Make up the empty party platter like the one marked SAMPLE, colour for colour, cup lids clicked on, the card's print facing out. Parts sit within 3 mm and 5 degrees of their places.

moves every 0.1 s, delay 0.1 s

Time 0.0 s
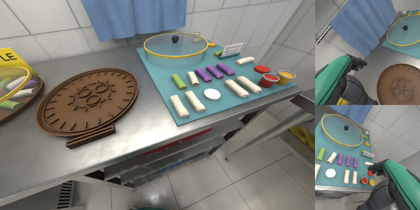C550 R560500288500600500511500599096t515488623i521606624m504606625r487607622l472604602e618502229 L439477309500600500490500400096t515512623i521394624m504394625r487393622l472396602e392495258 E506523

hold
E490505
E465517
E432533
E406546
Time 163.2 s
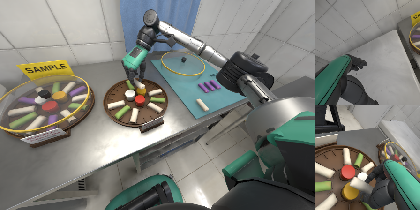C551 R482577343502600500437501423010t515529624i516563625m507545563r490543556l478542551e566539318 L366522230500600500571500429096t515512623i521394624m504394625r487393622l472396602e395532153 E474538

R460518510501494501500
R471515508501497501500
R481511506502498501500
R491506503
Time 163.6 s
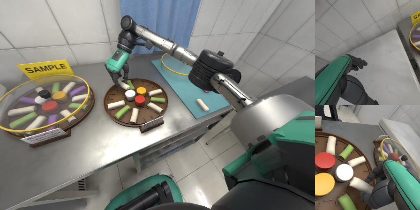C551 R466584346501600499443500418010t515529624i516563625m507545563r490543556l478542551e543540319 L366522230500600500571500429096t515512623i521394624m504394625r487393622l472396602e395532153 E474538

hold
hold
hold
R501505500
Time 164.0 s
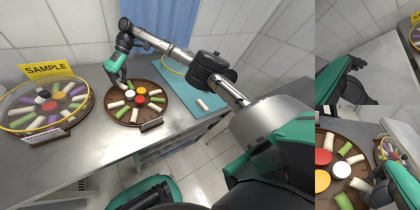C551 R465585347501600501444501417010t515529624i516563625m507545563r490543556l478542551e540540318 L366522230500600500571500429096t515512623i521394624m504394625r487393622l472396602e395532153 E474538

R501511500
R501513500499500500500
R500512500
R500509500
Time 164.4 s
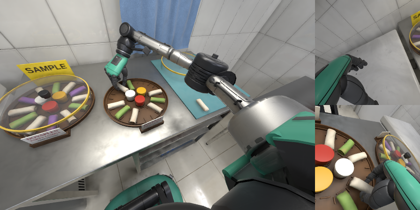C551 R465590347501600500444500417010t515529624i516563625m507545563r490543556l478542551e540543318 L366522230500600500571500429096t515512623i521394624m504394625r487393622l472396602e395532153 E474538

R500506500t502511497i501490497
R500504500t500504499i500497499
R500504500t500499500i500501500
R501502500t500499500
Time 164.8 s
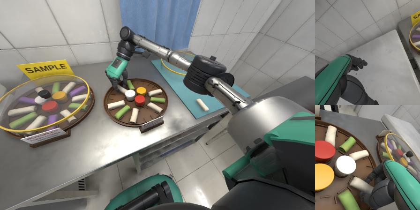C551 R465592347501600500444500417011t515528624i515564625m507545563r490543556l478542551e539544318 L366522230500600500571500429096t515512623i521394624m504394625r487393622l472396602e395532153 E474538

R501501501t500498500i501502500
R501501501t500498500i500502500
Rt500496500i500504500
Rt500495500i500504500
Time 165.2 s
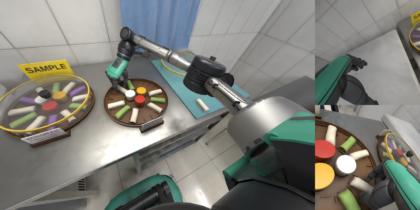C551 R465592347501600500444500417013t516527624i516566625m507545563r490543556l478542551e539544318 L366522230500600500571500429096t515512623i521394624m504394625r487393622l472396602e395532153 E474538

Ri500504500
R501499500t500496500
R501491500i500503500e502493501
R502481500t500499500e504489502
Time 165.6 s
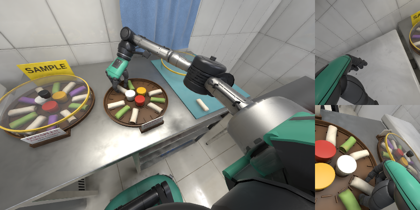C551 R465592347501600500444500417020t515523624i516570625m507545563r490543556l478542551e540544318 L366522230500600500571500429096t515512623i521394624m504394625r487393622l472396602e395532153 E474538

R509476501500501500500t500501500i500500501m500499505r500498504l501498503
R519477502500502500500i499500500m499499512r500497510l501497509
R533480504500504500500t500505499i500495499m499499509r500498508l501498507
R546484506500505500500t500499501i500501500m500500506r500500502l501498503
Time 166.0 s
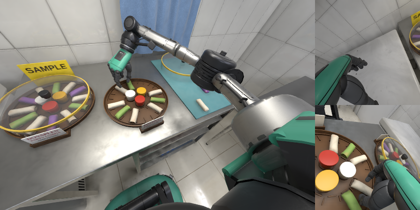C551 R471582348501600500442501418019t515523624i515570625m506543571r490540562l479539557e545540319 L366522230500600500571500429096t515512623i521394624m504394625r487393622l472396602e395532153 E474538

R556488508499507500500r500500502l500500502e553497498
R561491508499508500500e555496493
R562495508499509500500e553498489
R562498508500510500500e551499485
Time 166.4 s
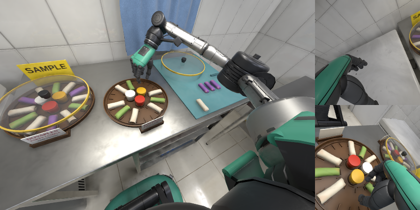C551 R495578351500600501434501425021t515522625i516571625m507543574r490540565l479539560e567539318 L366522230500600500571500429096t515512623i521394624m504394625r487393622l472396602e395532153 E474538

R563502508499511499500e548499482
R563502509499512499500
R562503509499512500500
R562502509500511500500
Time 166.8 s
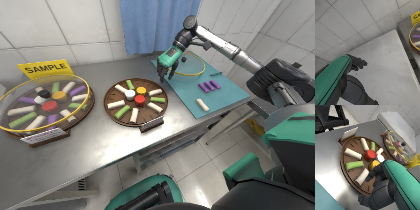C552 R522578355501600500422500438021t515522625i516572625m507543574r490540566l479539560e588538310 L366522230500600500571500429096t515512623i521394624m504394625r487393622l472396602e395532153 E474538

R562503509500510499500
R561504509500510499500
R561504509500510500500
R561505509500509500500
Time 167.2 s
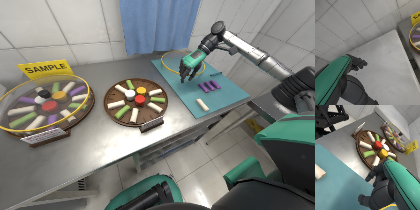C552 R549580359501600500413501451021t515522625i516572625m507543574r490540566l479539560e601537300 L366522230500600500571500429096t515512623i521394624m504394625r487393622l472396602e395532153 E474538

R555505508500507500500
R547505506500505499500
R534504505500504499500
R523503504
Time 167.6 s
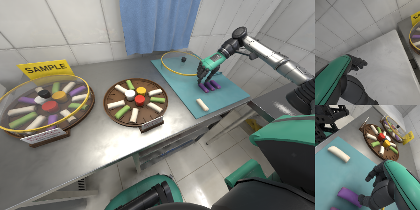C552 R572582362500600500409500460021t515522625i516572625m507543574r490540566l479539560e607535294 L366522230500600500571500429096t515512623i521394624m504394625r487393622l472396602e395532153 E474538

R512501502
hold
hold
hold
hold
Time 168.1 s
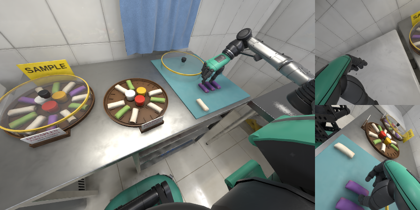C552 R576582362501600500408501461021t515522625i516572625m507543574r490540566l479539560e608535294 L366522230500600500571500429096t515512623i521394624m504394625r487393622l472396602e395532153 E474538

R499505500500501500500
R499511500
R500515500500501500500e501498498
R500516500500501500500
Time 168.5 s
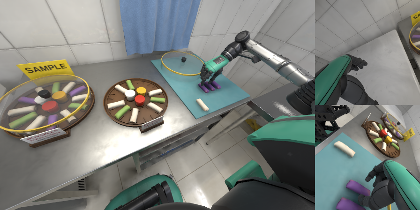C552 R576586362501600500408501461021t515522625i516572625m507543574r490540566l479539560e608536294 L366522230500600500571500429096t515512623i521394624m504394625r487393622l472396602e395532153 E474538

R500513500500501500500
R500510499t500505500i500497500
R500506500t500507500i500495500
R500505500t500507500
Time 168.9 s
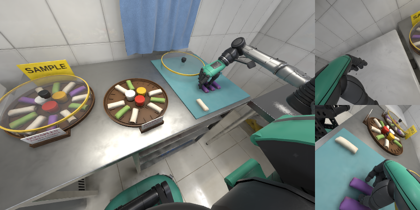C551 R576591362501600500407501462016t515526625i516569626m507543574r490540566l479539560e608536294 L366522230500600500571500429096t515512623i521394624m504394625r487393622l472396602e395532153 E474538

Rt500506500i500495500
Rt500506500i500495500
Rt500507499i500495500
Rt500506498i500496499l500500499
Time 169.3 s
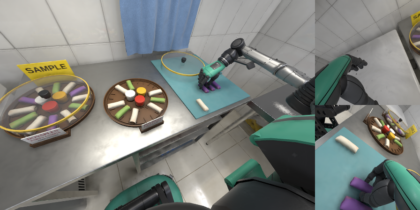C551 R576591363501600500407501462011t515529625i515565626m507543574r490540566l479539560e608536294 L366522230500600500571500429096t515512623i521394624m504394625r487393622l472396602e395532153 E474538

Rt501511496i501491497m500500498r500500498l500500498
Rt501515495i502486495m500500497r500500497l501500497
Rt501516495m500500497r500500497
Rt501515496m500500497r500500497l501501497
Rm500500497r500500497
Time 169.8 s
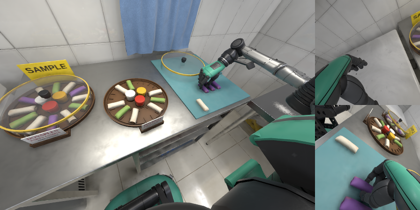C551 R576592363501600500407501462009t515530624i515565625m507543571r490540563l479539557e608536294 L366522230500600500571500429096t515512623i521394624m504394625r487393622l472396602e395532153 E474538

Rm500500497r500500497l500500498
Rm500500497r500500497l500500498
hold
R500500500i502486496m500500497r500501497l500501498
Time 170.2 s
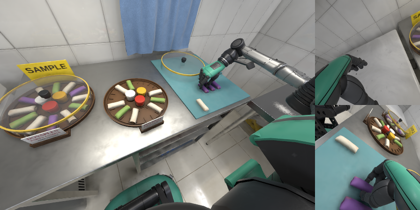C551 R576592363501600500407501462009t515531624i515565625m507543567r490540559l479540554e608536294 L366522230500600500571500429096t515512623i521394624m504394625r487393622l472396602e395532153 E474538

R500491500
R498481499m500500497l500501498
R490478497500499500500
R479481494500496500500m500501498r500501499l500501499
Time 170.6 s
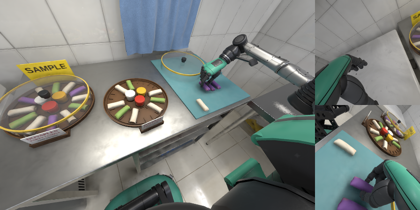C552 R575587362501600500407501462009t515531624i515565625m507544564r490541557l478541552e608535294 L366522230500600500571500429096t515512623i521394624m504394625r487393622l472396602e395532153 E474538

R465487491500493500500
R453493489500490500500
R444496486500487500500m500501500r499502499
R438495484500483500500
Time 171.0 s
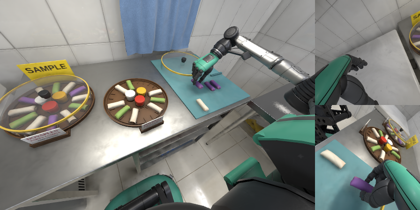C551 R558582358501600500413501451009t515531624i515565625m507545563r490542556l478542551e606535295 L366522230500600500571500429096t515512623i521394624m504394625r487393622l472396602e395532153 E474538

R436494484500481501500e475505523
R436494484499480501500e469504525
R437494484499479500500e463504527
R436494484500478500500
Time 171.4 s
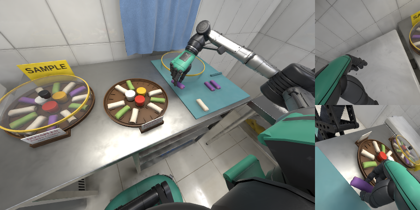C551 R530580352501600500430501429010t515531624i515565625m507545563r490543555l478542551e596538305 L366522230500600500571500429096t515512623i521394624m504394625r487393622l472396602e395532153 E474538

R436495485500478501500
R436495485500478501500
R436497484500479501500e442499518
R436499484501480500500e438497514
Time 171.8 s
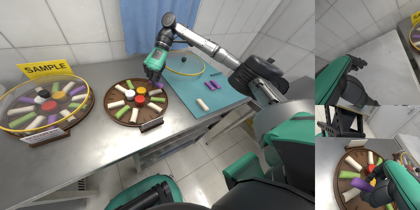C552 R503577345500600500457500410010t515531624i515565625m507545563r490543555l478542551e575540315 L366522230500600500571500429096t515512623i521394624m504394625r487393622l472396602e395532153 E474538

R436501484501481500500e436497508
R437505484500483501500e434498503
R444504487500486501500
R453505488501490501500
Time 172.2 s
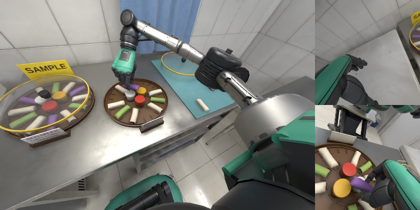C552 R473579338501600500485500401010t515531624i515565625m507545563r490543555l478542551e541538319 L366522230500600500571500429096t515512623i521394624m504394625r487393622l472396602e395532153 E474538

R465504491501493501500
R476503494501496500500
R488501497
hold
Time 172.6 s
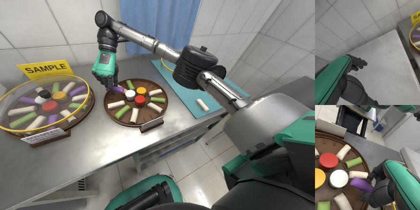C551 R461580335501600500492500400009t515531624i515565625m507545563r490543555l478542551e529538316 L366522230500600500571500429096t515512623i521394624m504394625r487393622l472396602e395532153 E474538

R500500501500500501500
hold
hold
R501505500
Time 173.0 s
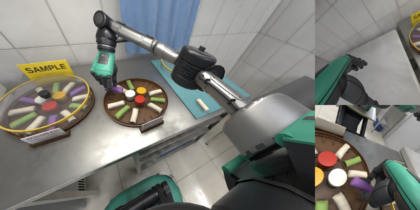C551 R461581335500600500492500400009t515531624i515565625m507545563r490543555l478542551e528537316 L366522230500600500571500429096t515512623i521394624m504394625r487393622l472396602e395532153 E474538

R502511500
R501516500500499500500
R501517500
R500516500
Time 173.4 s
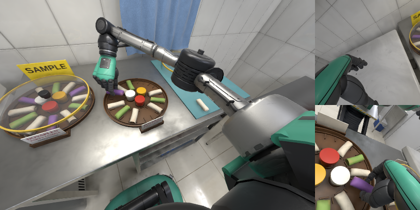C551 R461586335500600500493500400010t515531624i515565625m507545563r490543555l478542551e528540315 L366522230500600500571500429096t515512623i521394624m504394625r487393622l472396602e395532153 E474538

R500514500
R500509499
R500506499t500511497i501489497
R500504500t500504499i500496499
